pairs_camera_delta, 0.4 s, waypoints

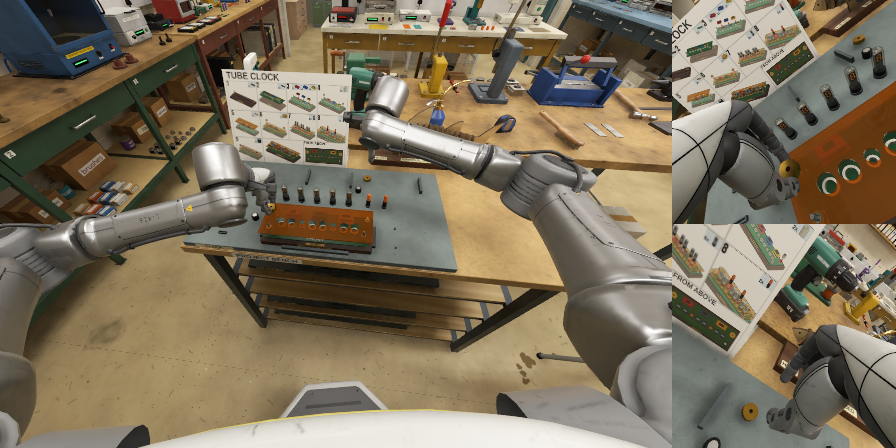R 109 -220 744, 0 64 77, 12 -76 64, 21, tips 14 25 134, 16 77 135, 7 47 80, -11 43 71. L -179 -50 649, 0 64 77, -11 76 -64, 10, tips 16 -32 134, 17 -68 135, 7 -49 68, -11 -47 60. Base. Head -4 50. Camera 554, 0 -64 -77

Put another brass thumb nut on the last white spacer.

R: position x=-2 y=+58 z=+69 rotation rx=-0.6 ry=+0.0 rz=+0.0 grip=+1 thumb thumb_x=+0 thumb_y=-1 thumb_z=+0 index index_x=+0 index_y=+0 index_z=-1 middle middle_x=+0 middle_y=+0 middle_z=+0 ring ring_x=+0 ring_y=+0 ring_z=+0 | L: position x=+0 y=+0 z=+0 grip=-10 thumb thumb_x=-1 thumb_y=-14 thumb_z=-4 index index_x=+2 index_y=+14 index_z=-4 middle middle_x=+0 middle_y=+0 middle_z=+0 ring ring_x=+0 ring_y=+0 ring_z=+0 | base forward=+0 left=+0 turn_left=+0.0
